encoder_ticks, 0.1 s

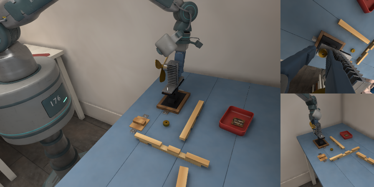R joints -22 62 64 -11 64 -147, 664 205 925, -10 -22 -97, -10 -97 23, 34. Torso joints 278. Base. Camera 733 -509 1340, -28 77 -58, 96 25 -12
1803,2756,2774,1924,2778,380,34,278,0,0,2048

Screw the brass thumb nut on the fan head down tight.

1795,2757,2786,1901,2755,335,9,278,0,0,2048
